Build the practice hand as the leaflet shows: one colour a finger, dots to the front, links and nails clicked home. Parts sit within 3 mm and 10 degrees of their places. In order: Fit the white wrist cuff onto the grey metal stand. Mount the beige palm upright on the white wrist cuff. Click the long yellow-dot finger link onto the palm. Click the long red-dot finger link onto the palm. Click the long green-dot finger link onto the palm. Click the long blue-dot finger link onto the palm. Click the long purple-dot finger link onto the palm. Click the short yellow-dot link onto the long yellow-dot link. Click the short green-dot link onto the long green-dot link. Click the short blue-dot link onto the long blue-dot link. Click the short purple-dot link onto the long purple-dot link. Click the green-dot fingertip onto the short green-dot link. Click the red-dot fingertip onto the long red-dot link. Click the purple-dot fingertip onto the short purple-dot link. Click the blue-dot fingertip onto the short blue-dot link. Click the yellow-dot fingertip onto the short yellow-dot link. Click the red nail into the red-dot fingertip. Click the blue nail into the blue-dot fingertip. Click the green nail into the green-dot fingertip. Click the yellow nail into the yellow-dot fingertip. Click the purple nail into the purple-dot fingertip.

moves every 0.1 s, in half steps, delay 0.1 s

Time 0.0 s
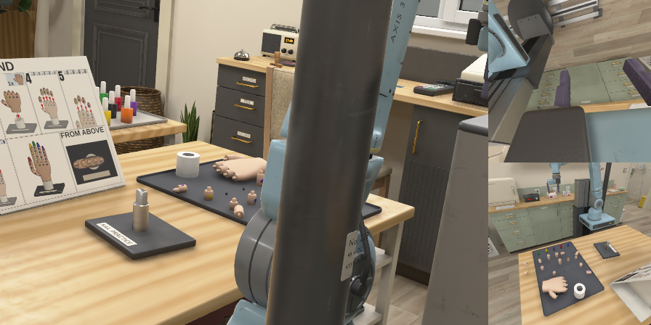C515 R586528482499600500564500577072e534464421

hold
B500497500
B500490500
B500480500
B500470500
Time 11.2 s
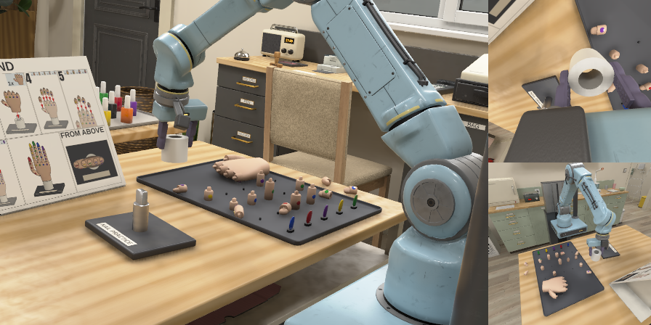C515 R462582571490598515586501551052e526491526

R475470377504562499500
R476472379506564500500
R476476381507560499500
R477484391507550499500
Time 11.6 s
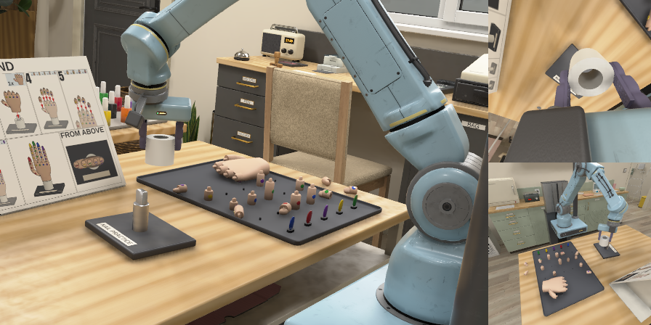C515 R457575545500598522600499506052e520484503

R480494407506538500500e487498441
R489516443504522502500
R497536479
R497536497500502500500
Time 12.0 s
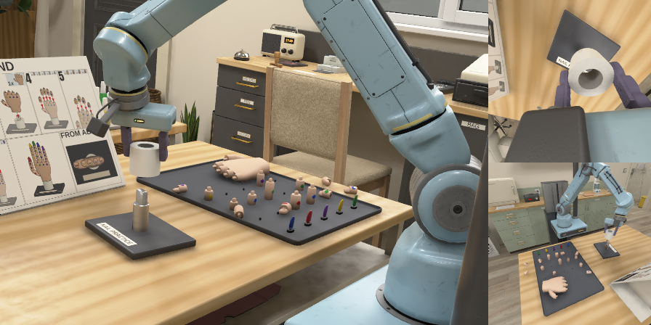C515 R454576528505597525598500482052e517483490

R500520500
R500508500
hold
hold
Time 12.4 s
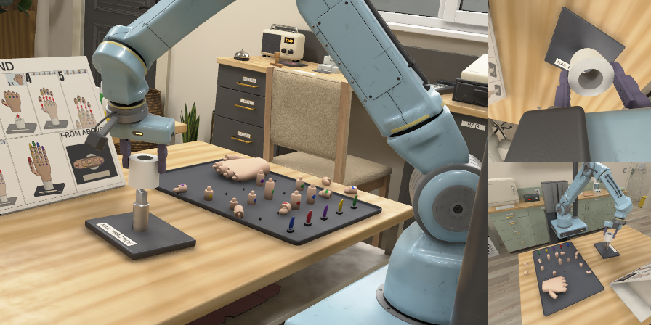C515 R454581528505597525598500482052e514485490

hold
R500506497
R499516493499500501500
R500528494
R499534499
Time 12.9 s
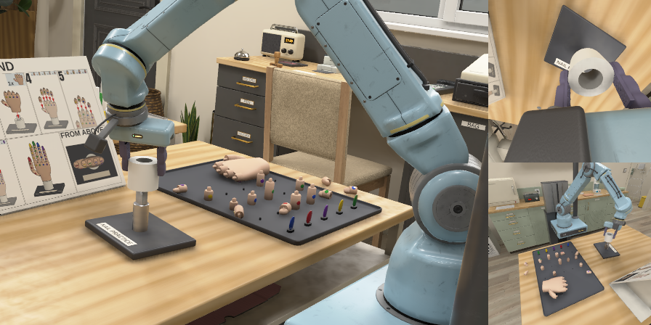C515 R454582527505597525598500482052e514486490

R500528500
R500518500
R500512500
R500510500
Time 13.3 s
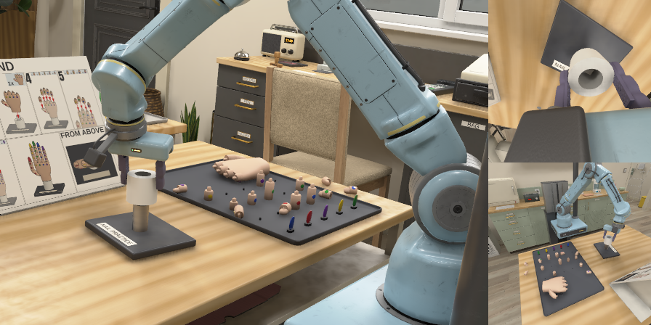C515 R454588527504597525598500482052e511488490

R500508500
R500508500
R500506500
hold
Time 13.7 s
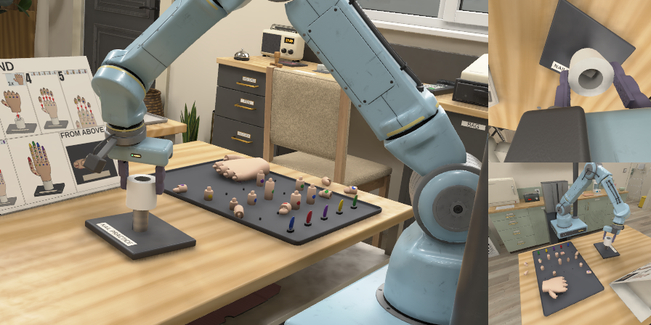C515 R454590527504597525598500482052e510489490

hold
hold
R500508500
R500518500
R500528500
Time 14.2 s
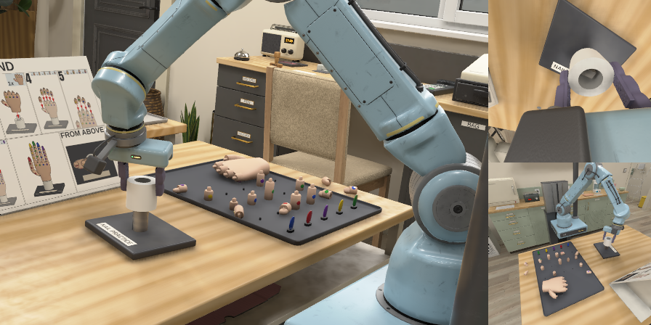C515 R454591527504597525598500482052e510489490

R500532500
R500532500
R500528500
R500522500
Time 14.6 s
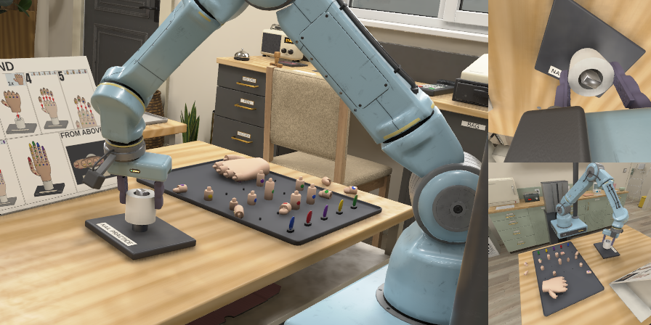C515 R454597527505597525598500482052e507492491

R500516500
R500510500
R500506500
hold
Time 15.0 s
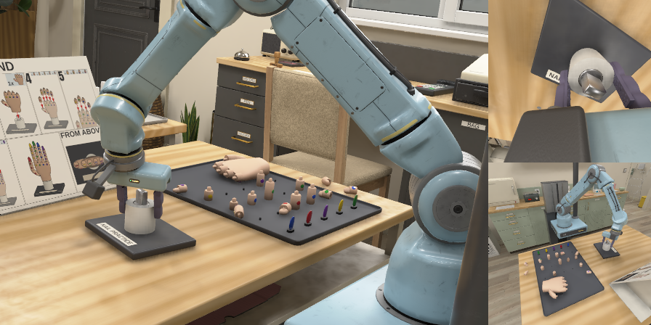C515 R454601527504597525598500482052e505494491

R500502500
hold
hold
R500500500
R500500500500500500515
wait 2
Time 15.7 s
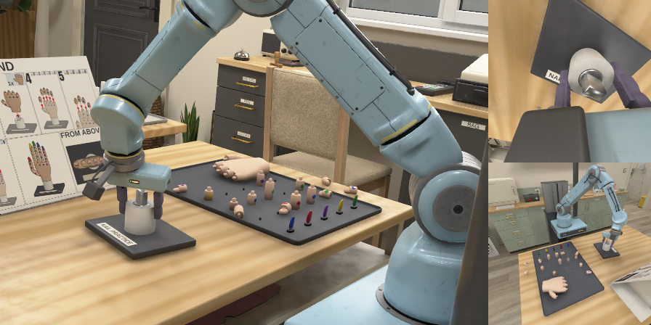C515 R454601527505597525598500482054e505494491

hold
hold
R496500501
R490500501
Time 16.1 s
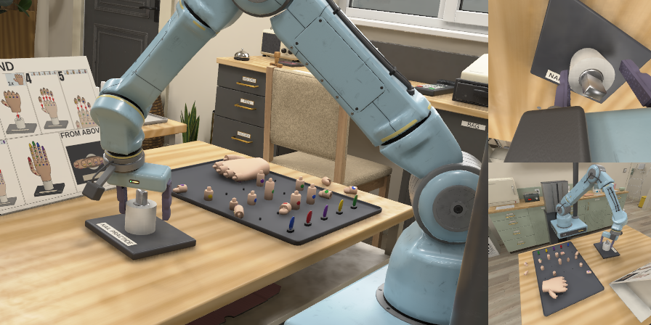C515 R454601527505597525598500482068e505494491

R491500502
hold
hold
hold
R500484500
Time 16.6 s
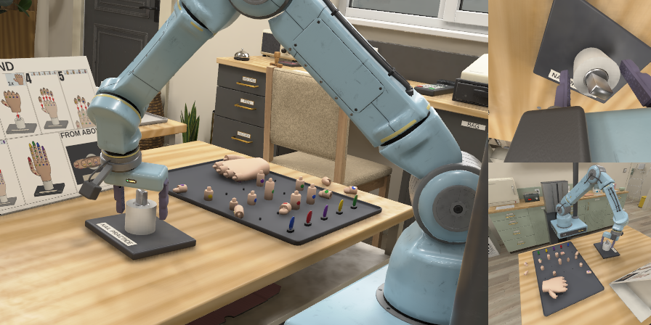C515 R452601528505597525598500482068e504495491

R501468501
R507454510500502500500
R513450529500504500500
R531464564501510499500
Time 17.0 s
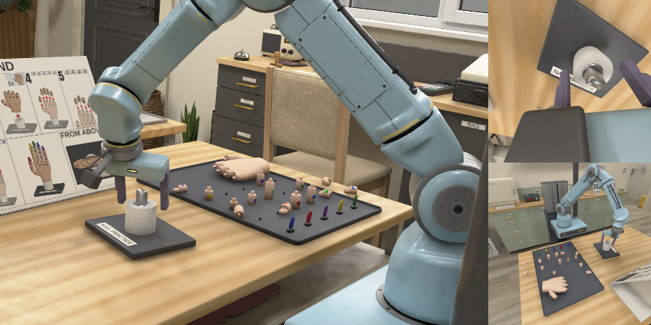C515 R453595528505597525598500481068e507492491

R548484594503516497500
R554500610504520499500
R557502613504522499504
R558502615506524497500
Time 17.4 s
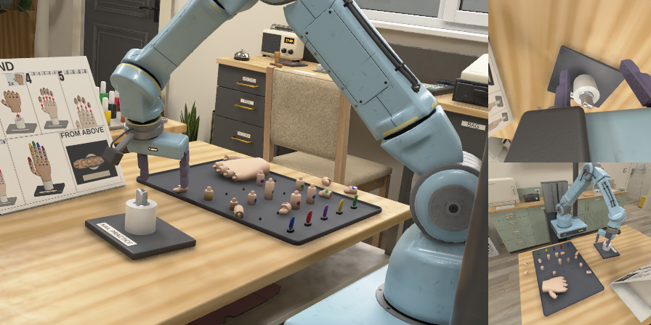C515 R462591546508596526596500471068e511490499

R557504616507524499500e507516558
R557506613507524499500e508520560
R558506615507524499500
R557504613509522498500
